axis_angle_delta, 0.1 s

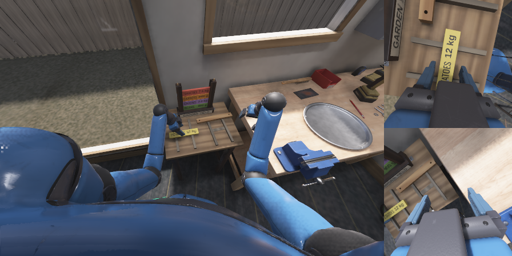R 599 -192 226, 43 2 -90, 1 -100 -2, 94. L 533 188 70, 19 -38 -91, -91 -42 -1, 60. Camera 100 17 763, 55 13 -83, 23 -97 0

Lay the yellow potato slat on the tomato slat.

right position: 0.0 0.0 0.0
left position: -0.1 0.1 -0.7; rotation: -0.79 0.29 -0.54 0.6
